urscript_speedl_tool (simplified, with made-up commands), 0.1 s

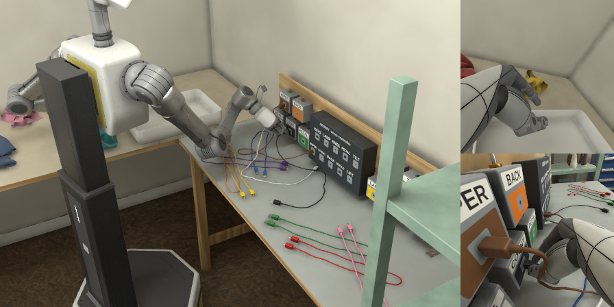R 189 1043 1894, 60 77 22, 35 0 -94, 1, tips 16 38 134, 17 62 136, 7 49 67, -11 47 60. L -471 935 2183, 78 50 37, 43 0 -90, 12, tips 15 -30 134, 17 -71 136, 7 -47 80, -11 -44 71. Base. Camera 1916, -2 52 86, 100 4 0

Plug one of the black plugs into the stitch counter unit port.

right: speedl(in_tool([0.003, 0.006, 0.005, 0.00, 0.00, 0.00]), a=5)
right: rq_move(255)
right: set_thumb([0.005, 0.032, -0.025])
right: set_index([0.007, -0.035, -0.030])
right: set_middle([0.000, 0.000, 0.000])
right: set_ring([0.000, 0.000, 0.000])
left: speedl(in_tool([0.000, 0.000, 0.000, 0.00, 0.00, 0.00]), a=5)
left: rq_move(225)
left: set_thumb([0.000, 0.000, 0.000])
left: set_index([0.000, 0.000, 0.000])
left: set_middle([0.000, 0.000, 0.000])
left: set_ring([0.000, 0.000, 0.000])
set_base([0.000, 0.000, 0.00])
